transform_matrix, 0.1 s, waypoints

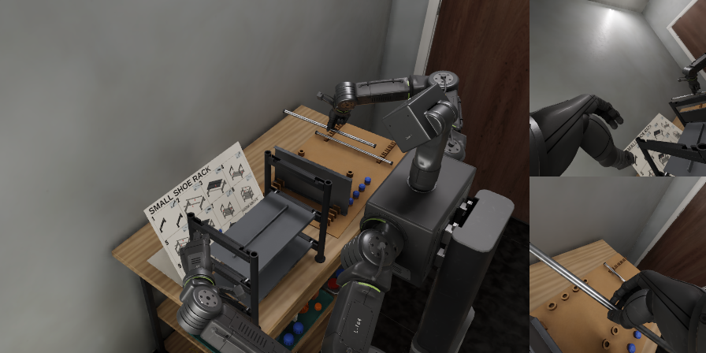R 517 -394 257, 20 27 -94, 25 -94 -22, 7, tips 12 31 104, 18 50 105, 4 51 105, -8 34 55, -18 33 50. L 361 420 475, 38 -60 -71, -61 42 -68, 41, tips 9 -5 104, 18 -59 105, 3 -59 105, -8 -34 56, -18 -33 50. Base. Camera -205 983 1407, 44 -60 -67, -81 -59 0
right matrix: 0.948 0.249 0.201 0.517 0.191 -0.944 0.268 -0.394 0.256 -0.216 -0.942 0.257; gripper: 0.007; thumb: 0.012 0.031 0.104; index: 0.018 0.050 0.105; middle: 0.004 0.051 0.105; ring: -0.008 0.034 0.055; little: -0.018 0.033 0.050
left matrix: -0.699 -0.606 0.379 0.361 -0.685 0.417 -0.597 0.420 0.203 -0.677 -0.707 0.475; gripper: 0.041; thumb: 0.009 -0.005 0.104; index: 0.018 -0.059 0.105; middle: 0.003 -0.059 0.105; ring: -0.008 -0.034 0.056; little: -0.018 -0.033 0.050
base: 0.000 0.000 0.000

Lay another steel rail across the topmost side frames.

right matrix: 0.877 0.459 0.146 0.517 0.397 -0.860 0.320 -0.309 0.273 -0.223 -0.936 0.297; gripper: 0.000; thumb: 0.013 0.043 0.100; index: 0.018 0.044 0.103; middle: 0.004 0.047 0.103
left matrix: -0.702 -0.607 0.373 0.360 -0.683 0.422 -0.597 0.419 0.205 -0.673 -0.711 0.476; gripper: 0.042; thumb: 0.009 -0.005 0.103; index: 0.018 -0.060 0.105; middle: 0.003 -0.060 0.105; ring: -0.008 -0.033 0.055; little: -0.018 -0.032 0.050
